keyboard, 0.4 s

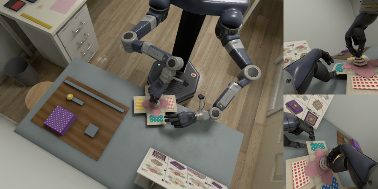R 92 936 421, -6 100 -6, -68 -9 -73, 4, tips 15 39 124, 24 57 125, 5 58 124, -10 43 56, -22 41 51. L 154 956 320, -79 61 10, 60 71 38, 28, tips 15 -25 124, 24 -67 125, 6 -67 125, -10 -40 66, -22 -39 60. Base. Camera 1020, 1 90 44, 100 -1 0

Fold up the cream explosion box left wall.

R> a1 f4 w2 k1 x4 L> d1 f19 s1 thumb 0 1 1 middle 0 -2 0
